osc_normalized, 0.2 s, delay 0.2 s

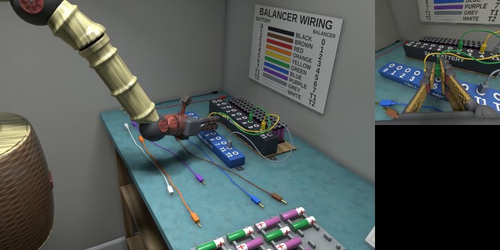R 739 -21 84, 89 35 -29, 37 -93 1, 11. Base. Camera 239 -877 576, 38 80 -45, 90 -43 0

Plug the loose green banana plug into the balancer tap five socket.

[0.001, -0.008, -0.006, 0.000, 0.000, 0.000, 1.00, 0.000, 0.000, 0.000]
